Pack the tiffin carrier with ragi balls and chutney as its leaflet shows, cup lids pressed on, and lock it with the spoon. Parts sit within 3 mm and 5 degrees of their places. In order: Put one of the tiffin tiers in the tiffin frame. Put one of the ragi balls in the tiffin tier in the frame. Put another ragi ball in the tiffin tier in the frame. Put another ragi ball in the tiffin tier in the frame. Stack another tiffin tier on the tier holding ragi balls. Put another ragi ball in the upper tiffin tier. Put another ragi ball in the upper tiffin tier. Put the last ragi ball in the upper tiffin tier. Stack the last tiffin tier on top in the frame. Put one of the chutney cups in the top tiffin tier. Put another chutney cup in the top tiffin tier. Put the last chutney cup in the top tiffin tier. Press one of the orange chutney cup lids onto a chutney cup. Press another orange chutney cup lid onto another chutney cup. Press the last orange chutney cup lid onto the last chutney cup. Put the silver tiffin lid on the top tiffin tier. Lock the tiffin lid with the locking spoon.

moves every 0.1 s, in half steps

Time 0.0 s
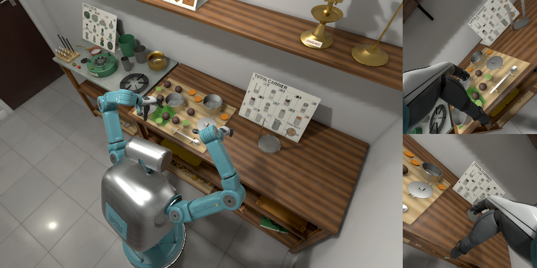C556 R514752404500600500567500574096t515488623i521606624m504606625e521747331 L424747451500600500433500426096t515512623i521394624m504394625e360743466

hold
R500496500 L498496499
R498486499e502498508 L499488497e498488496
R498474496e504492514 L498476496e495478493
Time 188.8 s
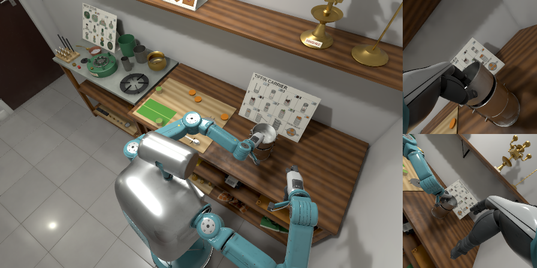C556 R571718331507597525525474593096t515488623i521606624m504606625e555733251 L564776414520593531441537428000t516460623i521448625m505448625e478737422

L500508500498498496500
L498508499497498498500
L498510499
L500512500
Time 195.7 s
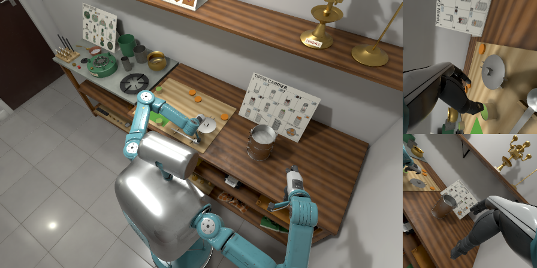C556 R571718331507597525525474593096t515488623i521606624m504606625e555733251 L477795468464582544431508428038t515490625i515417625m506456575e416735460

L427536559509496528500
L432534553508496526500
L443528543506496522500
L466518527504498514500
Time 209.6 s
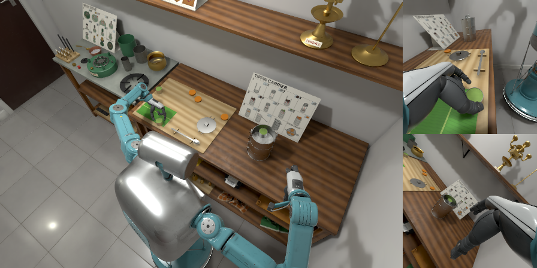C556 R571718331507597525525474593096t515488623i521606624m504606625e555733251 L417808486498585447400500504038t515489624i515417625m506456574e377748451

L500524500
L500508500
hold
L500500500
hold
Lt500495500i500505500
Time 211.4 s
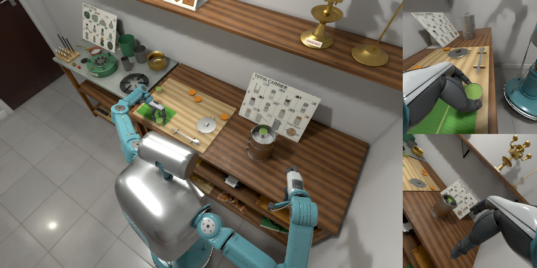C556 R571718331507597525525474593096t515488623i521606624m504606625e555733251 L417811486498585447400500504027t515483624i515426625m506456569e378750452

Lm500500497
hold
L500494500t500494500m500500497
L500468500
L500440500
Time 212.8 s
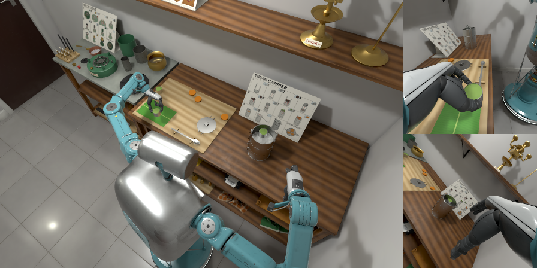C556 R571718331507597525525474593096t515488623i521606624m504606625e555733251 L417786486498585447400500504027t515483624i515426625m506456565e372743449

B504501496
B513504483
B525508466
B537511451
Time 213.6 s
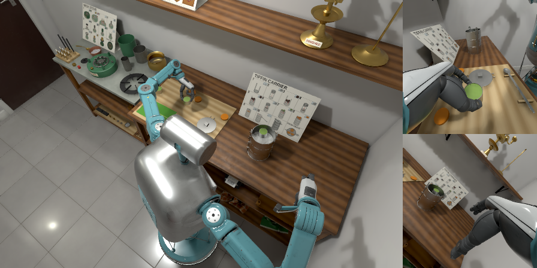C556 R583718323513597523547474584096t515488623i521606624m504606625e548733249 L470786510485585449404500528027t515483624i515426625m506456565e418743485

B533510455
B521507471
B509503488
hold
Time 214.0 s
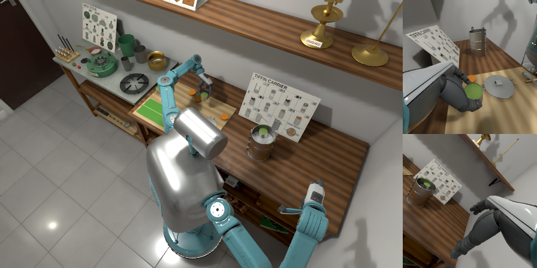C556 R587718319515597521555474579096t515488623i521606624m504606625e545733249 L493786516480585450407500537027t515483624i515426625m506456565e439743496

hold
hold
hold
hold
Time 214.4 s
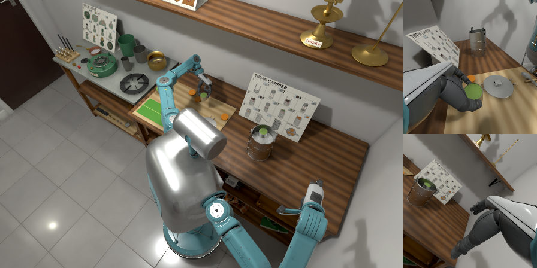C556 R587718318515597521555474580096t515488623i521606624m504606625e545733248 L492786516481585450407500536027t515483624i515426625m506456565e438743495

hold
L519482474500506500500
L542462451500512500500
L557448433500516500500t501493499m500499499
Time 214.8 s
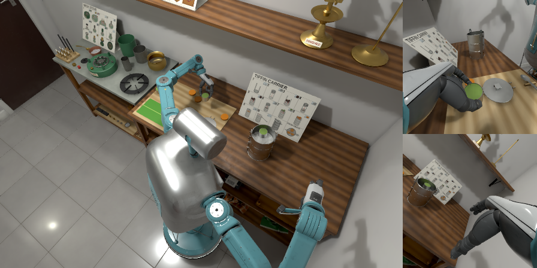C556 R587717318515597521555474580096t515488623i521606624m504606625e545733249 L496782511479585451408500540027t515483625i515426625m506456565e438742495

L562444425500518500500
L565444420500518500500
L568446419500518500500
L568448419498518499500
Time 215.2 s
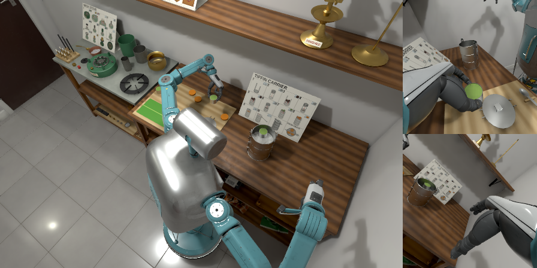C556 R587718318515597521555474580096t515488623i521606624m504606625e545733249 L509771495472585455415499552027t515483624i515426625m506455564e443741497

L568450419498520499500
L569454417498520499500e562486504
L570456415498520499500e573488501
L571460414500518500500e578488497
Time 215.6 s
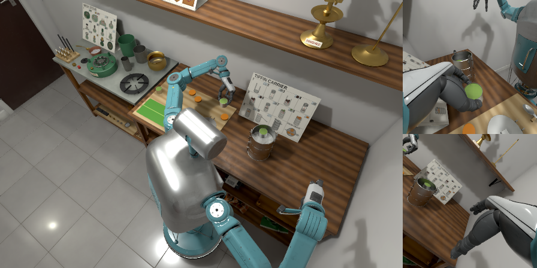C556 R587718318515597521555474580096t515488623i521606624m504606625e545733249 L524761477466585459423500564027t515483624i515426625m506455564e457739497

L572468412500520500500
L572472412500520500500
L574478411498520499500
L574488411498520499500
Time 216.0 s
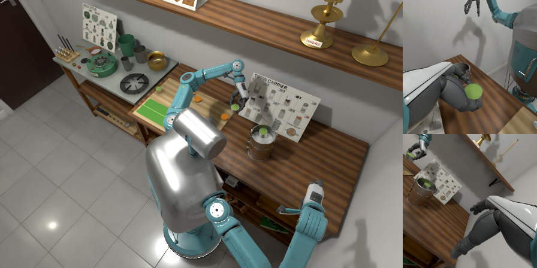C556 R587718318515597521555474580096t515488623i521606624m504606625e545733249 L537755461461585464432499573027t515483624i515426625m506455564e477738494

L574496408500520500500e596490461
L574504408500522500500e597488452
L574508408499522497500e597492443
L575512409499520497500e595498432
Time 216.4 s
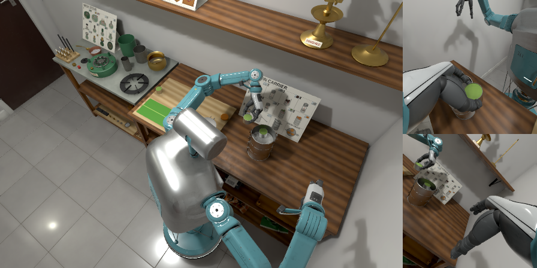C556 R587718318515597521555474580096t515488623i521606624m504606625e546733249 L552755442455585471445500583027t515483624i515426625m506455564e498736484

L571514414501518498500e592496424
L554530430500516500500e571506433
L539542453500512500500e544512452
L520532477
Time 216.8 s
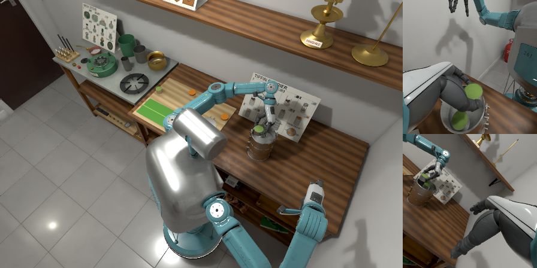C556 R587718318515597521555474580096t515488623i521606624m504606625e545733249 L566761425452585477457500590027t515482624i515426625m506455564e513737470

L507512492
hold
hold
hold
hold
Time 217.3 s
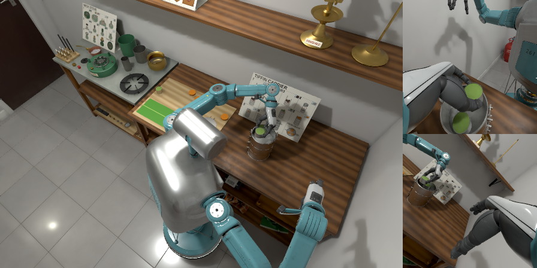C556 R587718318515597521555474580096t515488623i521606624m504606625e545733249 L566763424452585477457500590027t515482624i515426625m506455564e514737469

hold
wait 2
L497500501
hold
hold
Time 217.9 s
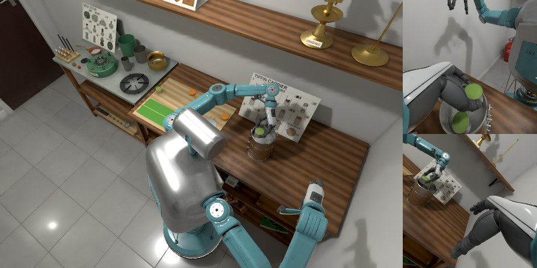C556 R587718318515597521555474580096t515488623i521606624m504606625e545733249 L566763424452585477457500590027t515482624i515426625m506455564e513737469

L500498500
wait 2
L500524500
L500548500
L499558502
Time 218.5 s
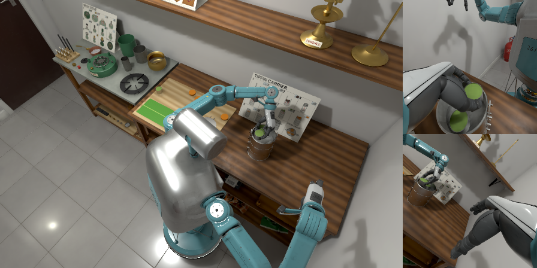C556 R587718318515597521555474580096t515488623i521606624m504606625e545733249 L566769424452585477457500590027t515482624i515426625m506455564e513740470

L499554502
L500546500
L500538500
L500530500
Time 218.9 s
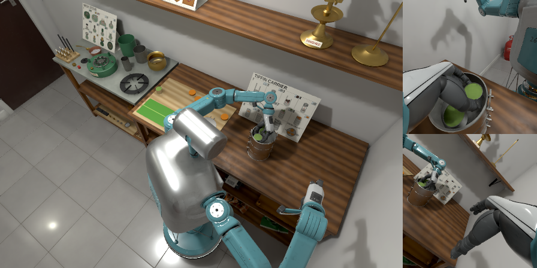C556 R587718318515597521555474580096t515488623i521606624m504606625e545733249 L566777424452585477457500590027t515482624i515426625m506455564e512746470

L500522500
L500512500
hold
hold
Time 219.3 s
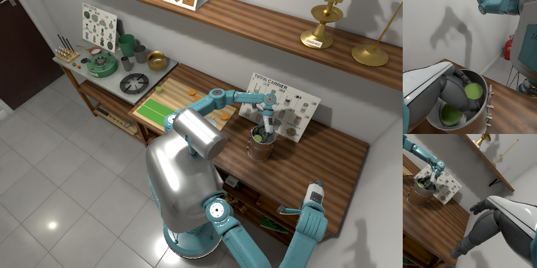C556 R587718318515597521555474580096t515488623i521606624m504606625e545733249 L566780424452585477457500590028t516483624i515425625m506455564e512747470

hold
Lt501497500i500503500
Lt500501500i500501500
Li500499500
Lt500502500i500498500
Lt500502500i500498500
Lt500503500i500497500
Lm500500502
Li500497500m500501505
Lm500501507
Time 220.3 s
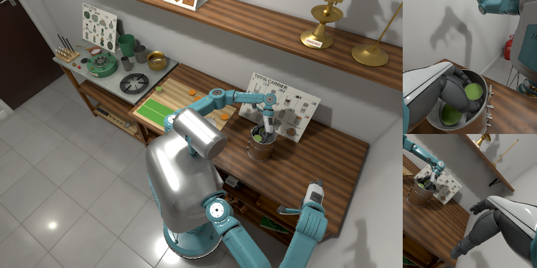C556 R587718318515597521555474580096t515488623i521606624m504606625e545733249 L566780424452585477457500590034t515487624i515421625m506456567e512747470

Lm500501507
hold
Lm500500503
hold
hold
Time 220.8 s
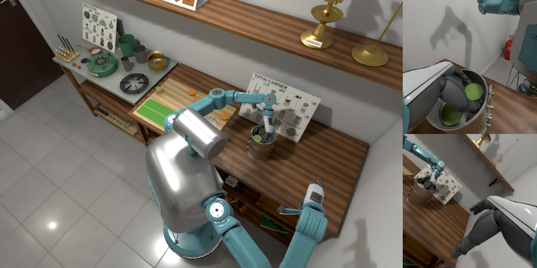C556 R587718318515597521555474580096t515488623i521606624m504606625e545733249 L566780424452585477457500590034t515487624i515420625m506457574e512747470

L500478500
L500452500e502470501
L501432498e503460499
L496428502500498500500e498462503
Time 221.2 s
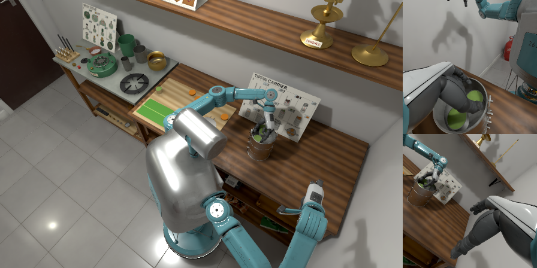C556 R587718318515597521555474580096t515488623i521606624m504606625e545733249 L566770424452585477457500590034t515487624i515420625m506456574e512742470

L476436521500488500500e468474535
L453450542500476500500e432486567
L431468560497466501500e400498585
L423480566497462501500e382502584
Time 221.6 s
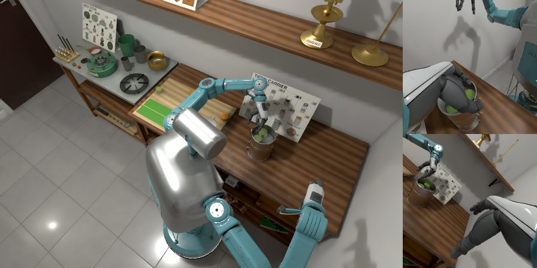C556 R587717318515596522555474580096t515488623i521606624m504606625e545732249 L556761433458585469441500581034t515487624i515420625m506456574e500739482

L422488568499460502500e375500573
L422488568500460500500
L422488568500462500500
L420488567499462502500
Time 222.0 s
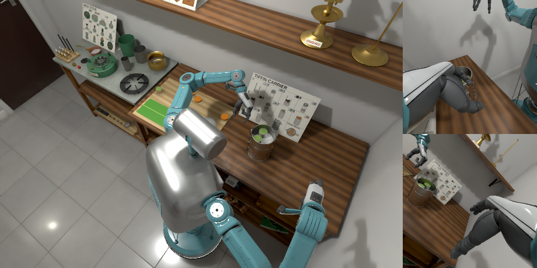C556 R587717318515596522555474580096t515488623i521606624m504606625e546733249 L539758447469585458420500560034t515487624i515420625m506456574e473739495

L422488568499460502500
L422488568500460500500
L420488567500462500500
L420490567499462502500
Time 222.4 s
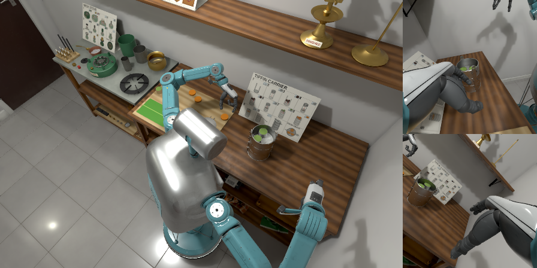C556 R587717318515596522555474580096t515488623i521606624m504606625e546733249 L523756461482585450406501535034t515487624i515420625m506456574e445738497

L421492565499462502500
L421494565500462500500
L421498565500462500500
L421502565499460502500
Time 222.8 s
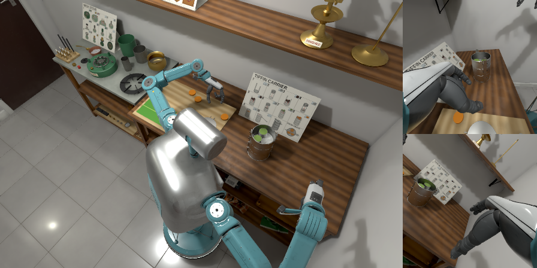C556 R587718318515597522555474580096t515488623i521606624m504606625e546733249 L509755473495585447401501510034t515487624i515420625m506456574e421737490

L421506565499460502500e409502445
L421508565502462501500
L421512565502462501500
L421516565499460502500
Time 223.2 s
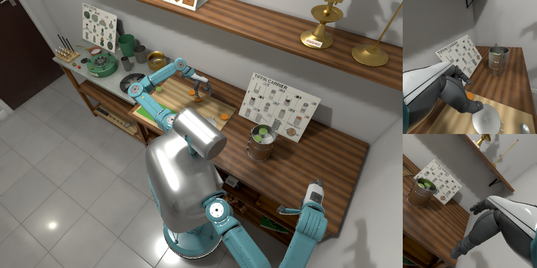C556 R587718318515597522555474580096t515488623i521606624m504606625e545733248 L491757489512585448402500478034t515487624i515420625m506456574e404737478

L421518565499460502500
L419520564502462501500
L419524564502462501500
L422528563500460500500
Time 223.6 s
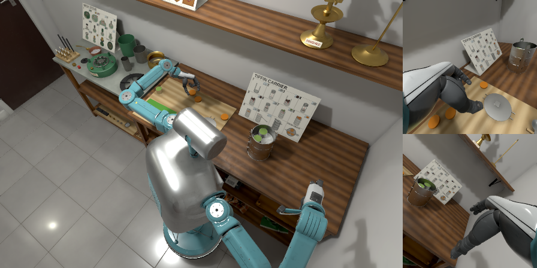C556 R587718318515597521555474580096t515488623i521606624m504606625e545733249 L475761503526585454413500451034t515487624i515420625m506456574e393737466

L422532563500460500500
L422534563502460501500
L422536563502460501500
L422540563502462501500e485514473
